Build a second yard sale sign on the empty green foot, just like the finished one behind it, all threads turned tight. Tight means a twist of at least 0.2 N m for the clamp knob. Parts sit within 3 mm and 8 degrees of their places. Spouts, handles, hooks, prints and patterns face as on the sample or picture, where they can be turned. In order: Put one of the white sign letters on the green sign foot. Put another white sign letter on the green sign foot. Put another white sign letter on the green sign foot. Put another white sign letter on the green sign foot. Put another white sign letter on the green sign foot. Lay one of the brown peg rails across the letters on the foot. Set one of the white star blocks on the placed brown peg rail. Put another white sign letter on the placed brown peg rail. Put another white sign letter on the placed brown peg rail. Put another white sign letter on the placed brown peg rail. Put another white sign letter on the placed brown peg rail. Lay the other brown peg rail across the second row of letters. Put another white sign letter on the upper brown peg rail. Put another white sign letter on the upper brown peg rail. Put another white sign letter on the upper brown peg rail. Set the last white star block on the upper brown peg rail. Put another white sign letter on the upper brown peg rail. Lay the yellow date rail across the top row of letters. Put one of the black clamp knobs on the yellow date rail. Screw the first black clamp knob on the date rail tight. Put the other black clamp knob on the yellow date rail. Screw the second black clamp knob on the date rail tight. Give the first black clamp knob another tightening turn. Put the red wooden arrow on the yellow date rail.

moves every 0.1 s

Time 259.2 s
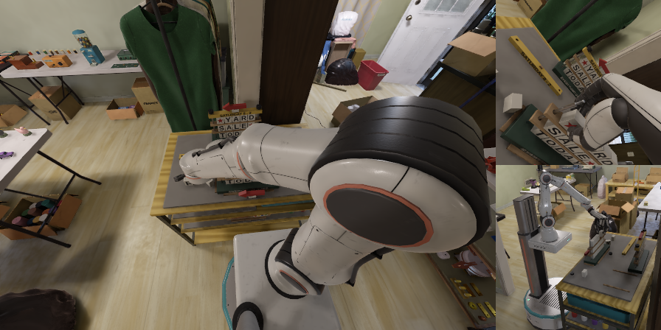C552 R476646367531593520486484598030t521540676i534591678m509591678r485561580l469559572e530527273 E494553

Rr500498505l501497507
R501498499i500503500m500503500r500498509l501498504
R501490499t500493500i500507500m500507500r500498508l501498508
R502480499500499501500t500488500i500512500m500512500r500499507
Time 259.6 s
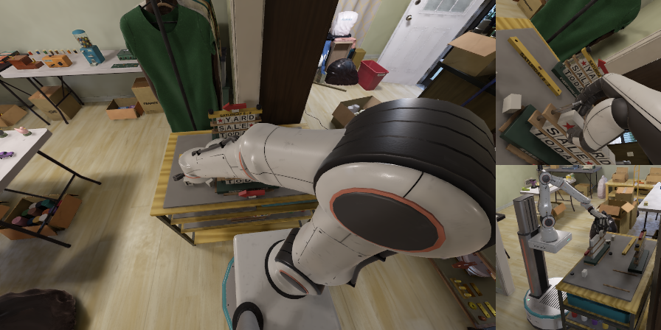C552 R476643367531593520486484598044t521534676i534599678m509599678r486558590l469556580e531527273 E494553

R503467497498495501500t500487500i500512500m500512500r500500503l501499506
R504460494496490502500r500499502l501500502
R504464493494487502500l501500502
R503473494493485502500
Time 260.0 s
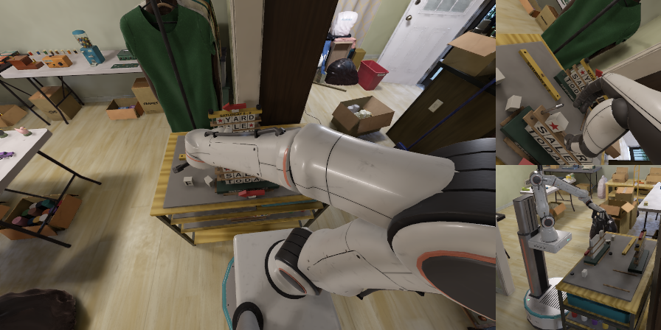C552 R476630365526595518473489596064t521523676i534609678m509609678r486557593l470556584e543527262 E494553

R501482497494484502500
R500487499494483502500
R498492502495483502500
R497495505495483502500
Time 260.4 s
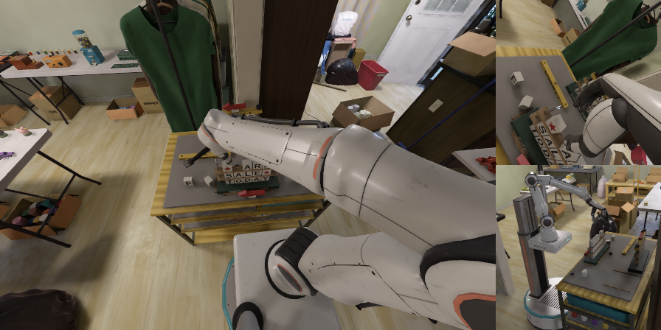C552 R475624364519597516447497585065t521523676i534609678m509609678r486557593l470556585e548528255 E494553

R496498507496483501500
R495500509497483501500
R494502509497484502500
R494504510497484502500
